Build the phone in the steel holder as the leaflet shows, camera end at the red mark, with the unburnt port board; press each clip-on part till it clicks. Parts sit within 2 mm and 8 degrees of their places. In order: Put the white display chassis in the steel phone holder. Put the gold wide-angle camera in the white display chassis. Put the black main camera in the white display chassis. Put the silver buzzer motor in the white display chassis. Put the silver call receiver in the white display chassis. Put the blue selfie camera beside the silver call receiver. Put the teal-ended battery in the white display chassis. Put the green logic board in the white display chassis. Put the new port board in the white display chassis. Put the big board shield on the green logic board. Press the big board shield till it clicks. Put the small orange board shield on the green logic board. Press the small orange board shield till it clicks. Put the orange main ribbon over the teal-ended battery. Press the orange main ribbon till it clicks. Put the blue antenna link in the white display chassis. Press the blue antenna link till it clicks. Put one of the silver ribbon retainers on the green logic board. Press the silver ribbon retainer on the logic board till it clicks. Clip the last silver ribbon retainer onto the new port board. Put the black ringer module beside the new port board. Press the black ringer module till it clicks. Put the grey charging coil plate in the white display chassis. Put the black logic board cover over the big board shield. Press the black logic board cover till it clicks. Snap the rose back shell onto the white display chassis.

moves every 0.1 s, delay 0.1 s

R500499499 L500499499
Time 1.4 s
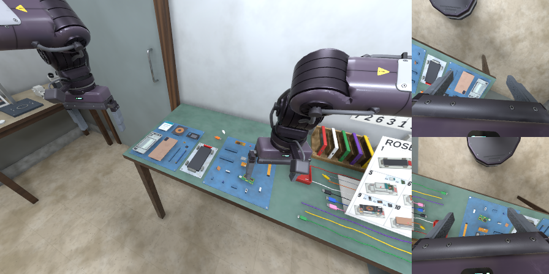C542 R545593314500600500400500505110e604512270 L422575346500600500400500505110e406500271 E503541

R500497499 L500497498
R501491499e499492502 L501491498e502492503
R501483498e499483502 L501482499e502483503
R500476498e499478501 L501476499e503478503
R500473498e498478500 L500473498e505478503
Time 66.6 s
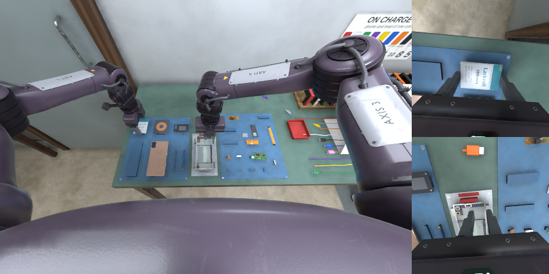C561 R506652336500600501600500500024e565545310 L425658355500600500499500600080e400555294 E500560

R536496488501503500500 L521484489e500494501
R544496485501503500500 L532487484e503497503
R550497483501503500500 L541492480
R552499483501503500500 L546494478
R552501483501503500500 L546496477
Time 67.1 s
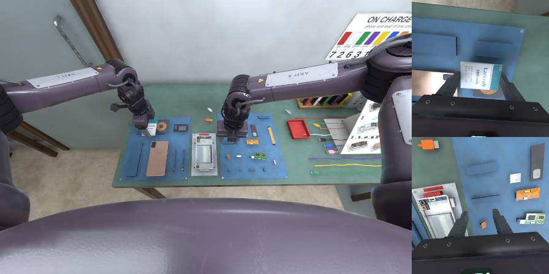C561 R528650329500600503600500494050e584541305 L440652348500600500499500600080e399552294 E500560

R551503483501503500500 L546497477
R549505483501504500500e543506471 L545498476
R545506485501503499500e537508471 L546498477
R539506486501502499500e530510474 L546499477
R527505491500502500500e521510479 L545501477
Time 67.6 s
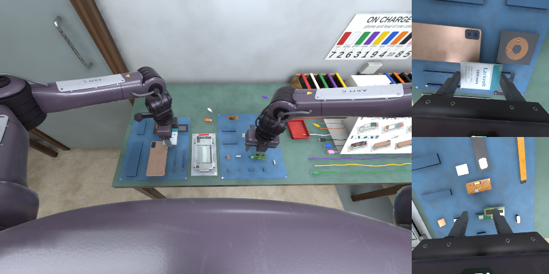C561 R554653321500600505599500489050e608543291 L465651336500600500499500600081e406555299 E500560

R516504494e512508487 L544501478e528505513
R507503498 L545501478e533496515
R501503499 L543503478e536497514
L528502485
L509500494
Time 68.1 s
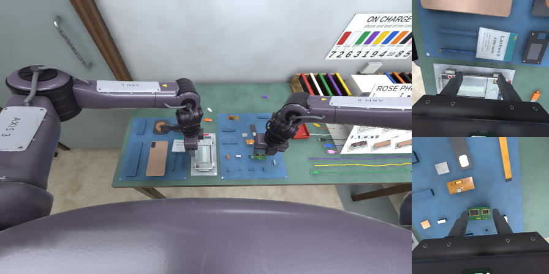C561 R560655319500600505599500487050e614546284 L487652325499600500499500600071e422556306 E500560

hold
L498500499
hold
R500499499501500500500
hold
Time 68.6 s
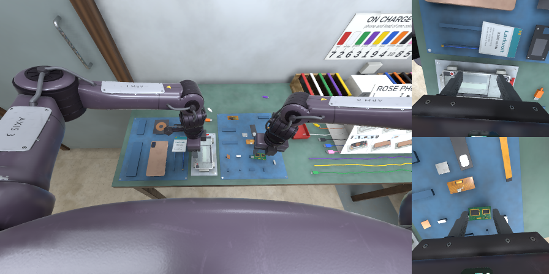C561 R560655319500600505599500487050e614546284 L490652324500600500499500600071e424557307 E500560

L499499499
L498499499500500500518
L495499501499501499500
L489499504498501498500
L480499508497502497500
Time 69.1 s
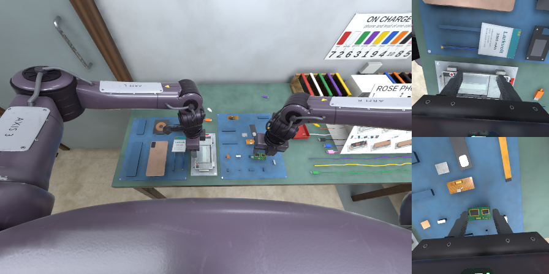C561 R560655319500600505599501487050e614546284 L489652324500600499500501600071e423556307 E500560

L472500512496503496500
L468502514496503496500
L468503513496502497500
L477503509497502498500
L486503505
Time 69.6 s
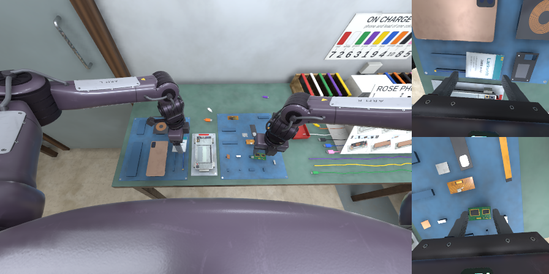C561 R561655319500600505599500487050e615546284 L474653331506599491505509600089e412556303 E500560

L494503502500500499500
L498503500
L500501499500500500500
L500500498
hold
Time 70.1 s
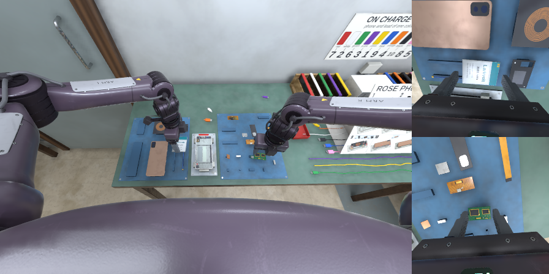C561 R560655319500600505599500487050e615546284 L472655332507599490506509599089e410556302 E500560

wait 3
L499500499
L498500500
hold
L499499499
hold
hold
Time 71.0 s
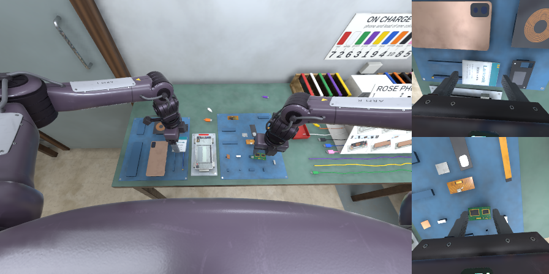C561 R560655319500600505599500487050e614546284 L471655332507599490505509599089e410556301 E500560

L500503498
L501506498500500501500
L501507498
L501506499
L500505498
L500504498
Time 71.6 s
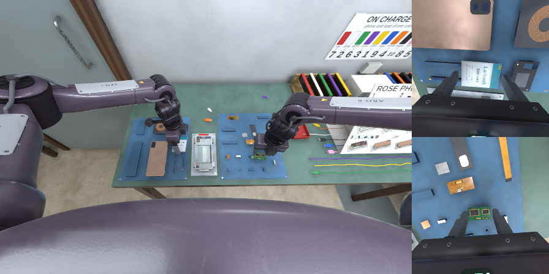C561 R560655319500600505599500487050e614546283 L472658332506599490505510599089e412558302 E500560

hold
hold
L500500499500500500482
hold
hold
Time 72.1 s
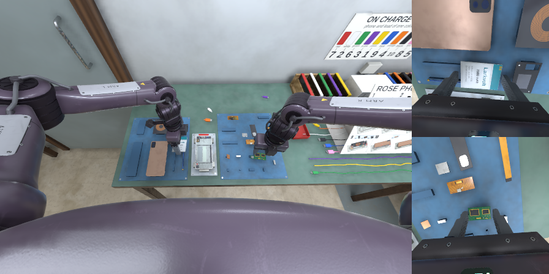C561 R560655319500600505599500487050e614546284 L472659332506599490505509599089e412558302 E500560

hold
hold
L499499499
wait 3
L499495499
L500490499
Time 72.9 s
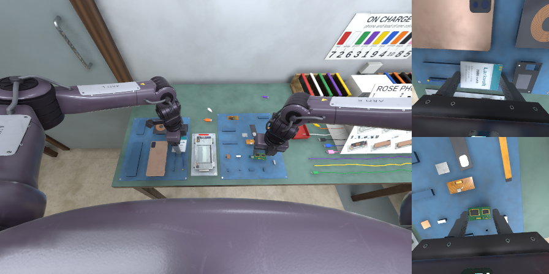C561 R560655319500600505599500487050e614546284 L472659332506599490505510599080e412558302 E500560

L501487498
L504487496501499501500e503492503
L514489492502498502500
L525493488503498502500
L535496483504498502500
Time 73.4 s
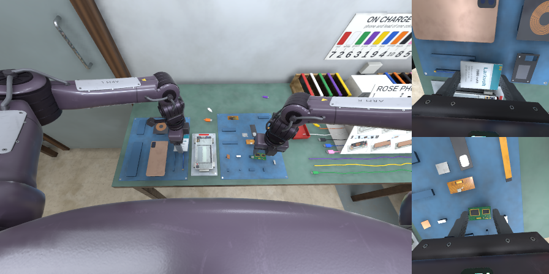C561 R561655319500600505599500487050e615546284 L477653330505600492503507600080e413555303 E500560

L541498480504498503500
L539500480504498503500
L533501483503498502500
L523502488502499501500
L513502493
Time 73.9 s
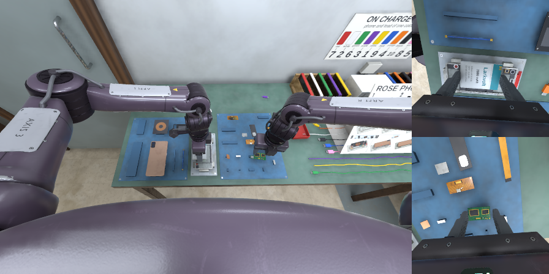C561 R560655319500600505599500487050e614546284 L496653320500600499500501600080e427559307 E500560

L505502496
L501502498
hold
L499500499501499500500
hold
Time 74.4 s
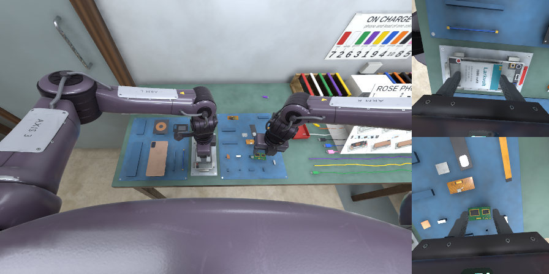C561 R560655319500600505599500487050e614546284 L499655319500600500499500600080e431560308 E500560

L499499499500500500500
hold
L499500500
L499503500
L498506499e501501500
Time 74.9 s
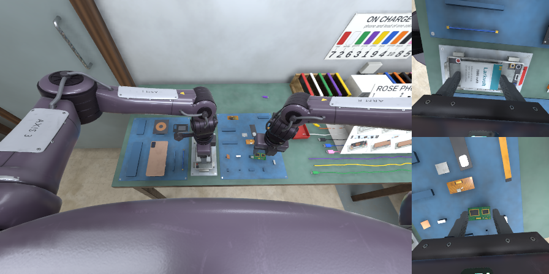C561 R560655319500600505599500487050e614546284 L499655319500600500499500600080e431560308 E500560

L498505499e501501500
L499502499e501500500
L499500499
L498499499
L497500499
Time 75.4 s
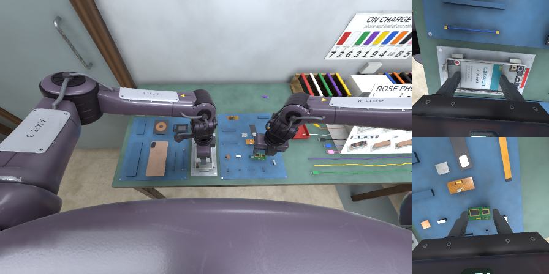C561 R560655319500600505599500487050e614546284 L499657319500600500499500600080e431561308 E500560

L498501499
hold
L499501499
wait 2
L499500499500500500510
L499500499500500500505
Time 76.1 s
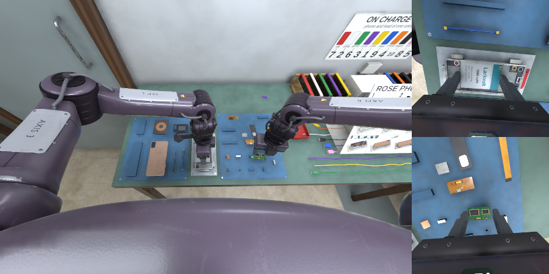C561 R560655319500600505599500487050e614546284 L498658320500600500499500600080e431561308 E500560

hold
hold
L499500499
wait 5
R498502500 L499496499
R497506500 L499492499
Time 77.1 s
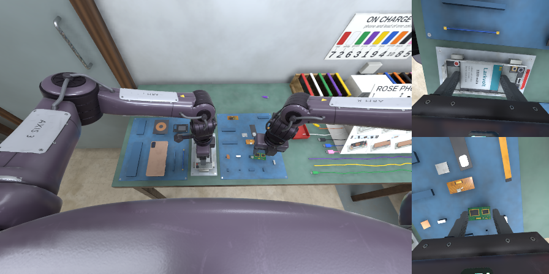C561 R560655319500600505599500487050e614546284 L498658319500600500499500600085e431561308 E500560

R498507500 L499490499
R499506500500500499500 L499490499
R499505499 L499493499
R499504499
hold
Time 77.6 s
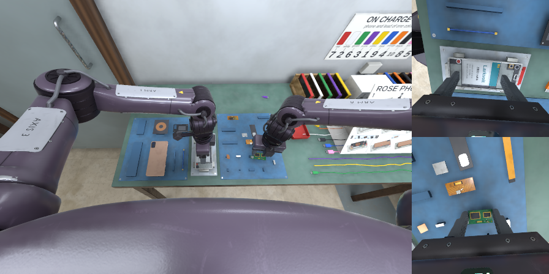C561 R560659319501600505599500487050e613548285 L498654319500600500499500600085e430559308 E500560

hold
R499500499500500500491
hold
hold
hold
hold
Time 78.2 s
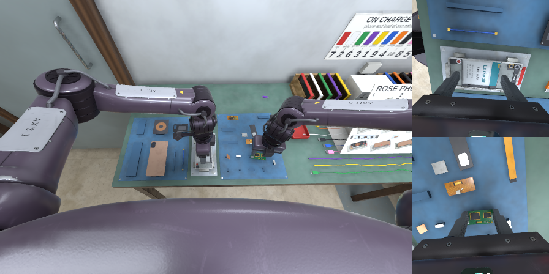C561 R560659319501600505599500487049e612548286 L498654319500600500499500600085e430559308 E500560

hold
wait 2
R499495499 L495497498500500500519
R498490500 L488495498
R489485503501499500500 L477493497e481486498
R478483504500498500500 L467492496e473480496
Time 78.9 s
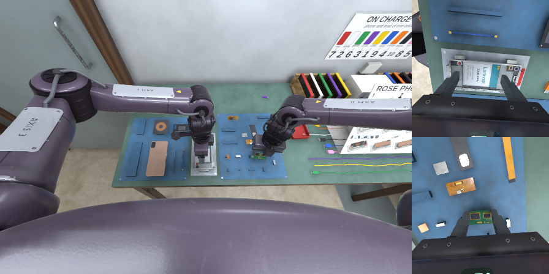C561 R559657319501600505599500487044e613547285 L496653319500600500499500600085e428558308 E500560

R465486508500497499500 L459491495e465483491
R455491511500497499500 L454492494
R450494513500497500500 L452494494
R450496513500497500500 L452496494
R451497512500497500500e456502525 L453497494
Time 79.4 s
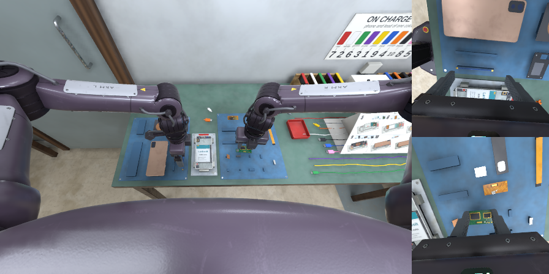C561 R540651325501600505600500492044e600546297 L474649317500600500499500600104e408550301 E500560

R450499512500497501500e454501522 L454498493
R451500513501497501500e453506518 L459499494
R452501512501497500500e454508514 L464501495
R457503511501497500500e457507510 L475501497
R464504509500497501500 L486501497
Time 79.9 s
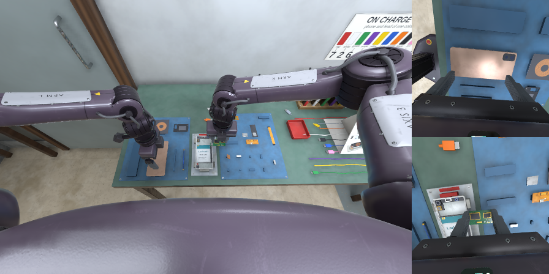C561 R513651333501600505600499498044e575548308 L451648314500600500499500600104e390548287 E500560

R475503507500498501500 L495502498
R486502504 L500503499
R494502501
R499503500
hold
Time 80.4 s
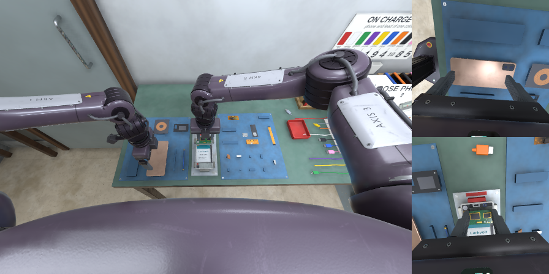C561 R501653336500600505600500501044e563551310 L447649314500600500499500600104e388548284 E500560

hold
hold
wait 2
L502499499
hold
hold
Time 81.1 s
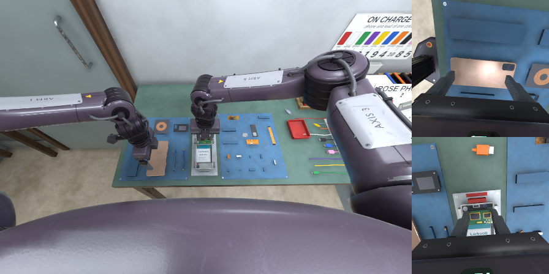C561 R501654336500600505600500501044e563551310 L447649314500600500499500600104e388548284 E500560

hold
R502501499505500496500
R503504500508499493500
R502504499506499495500
R501503499
R500501499
